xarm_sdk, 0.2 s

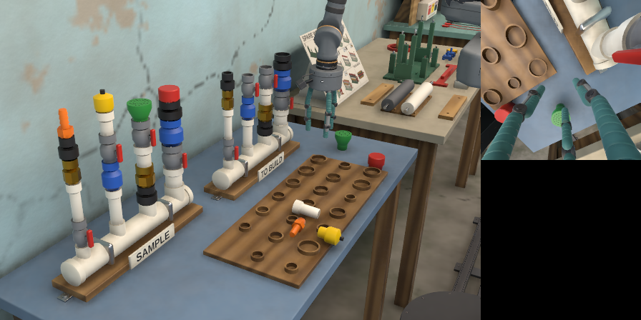R 548 14 850, 1 0 -100, 98 19 1, 69. Base. Camera -55 1526 1504, 46 -78 -43, -86 -51 0
arm.set_servo_cartesian([547.8, 14.4, 849.7, 179.5, 0.2, 100.9])
arm.set_gripper_position(461)
base.move(0.0, 0.0, 0.0)

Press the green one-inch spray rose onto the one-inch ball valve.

arm.set_servo_cartesian([547.9, 14.5, 849.7, 179.5, 0.2, 100.9])
base.move(0.0, 0.2, 0.0)
